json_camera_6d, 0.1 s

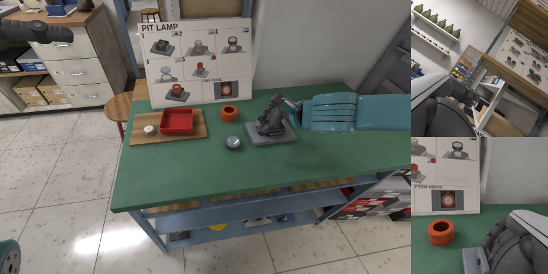R 162 -41 530, -50 41 76, 40 -67 62, 31, tips 16 15 108, 16 79 112, 6 44 74. L -203 -162 221, 75 -44 49, 61 75 -26, 96, tips 15 12 123, 21 -106 124, 4 -106 125. Base. Camera 454, 0 -68 -73
{"right": {"position": [0.162, -0.041, 0.530], "rotation": [-0.769, -0.615, -0.174, 0.398, -0.674, 0.623], "gripper": 0.031, "thumb": [0.016, 0.015, 0.108], "index": [0.016, 0.079, 0.112], "middle": [0.006, 0.044, 0.074]}, "left": {"position": [-0.203, -0.162, 0.221], "rotation": [0.253, -0.501, -0.828, 0.611, 0.746, -0.265], "gripper": 0.096, "thumb": [0.015, 0.012, 0.123], "index": [0.021, -0.106, 0.124], "middle": [0.004, -0.106, 0.125]}, "base": [0.000, 0.000, 0.000]}

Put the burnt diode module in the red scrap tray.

{"right": {"position": [0.184, -0.048, 0.534], "rotation": [-0.723, -0.674, -0.152, 0.476, -0.646, 0.597], "gripper": 0.029, "thumb": [0.016, 0.017, 0.107], "index": [0.016, 0.079, 0.109], "middle": [0.006, 0.044, 0.074]}, "left": {"position": [-0.203, -0.162, 0.221], "rotation": [0.253, -0.501, -0.828, 0.611, 0.746, -0.265], "gripper": 0.096, "thumb": [0.015, 0.012, 0.123], "index": [0.021, -0.106, 0.124], "middle": [0.004, -0.106, 0.125]}, "base": [0.000, 0.000, 0.000]}
